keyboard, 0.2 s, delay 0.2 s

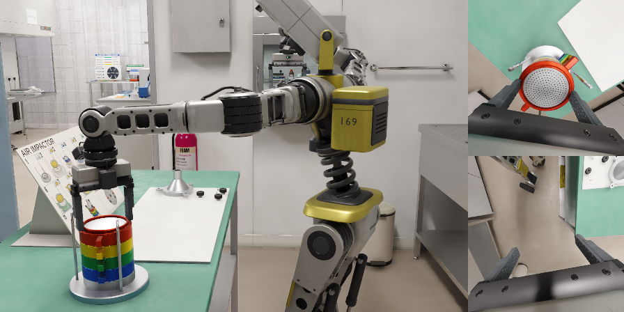R 200 124 1818, 0 100 0, -100 0 -7, 110. L -276 343 964, 0 100 0, 83 0 56, 95. Base. Camera 496, 0 21 98, 100 1 0

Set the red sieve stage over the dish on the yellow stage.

L> z15
